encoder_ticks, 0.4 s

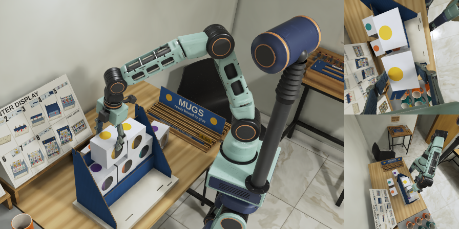R joints -14 21 22 98 -15 60 -36, 471 241 311, 11 -3 -99, -97 22 -12, 85. Torso joints 443. Base. Camera -105 1217 1388, 25 -72 -64, -91 -40 9
1886,2282,2293,3159,1881,2725,1643,85,443,0,0,2048

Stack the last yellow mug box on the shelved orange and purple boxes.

1880,2305,2286,3193,1866,2670,1659,83,444,0,0,2048
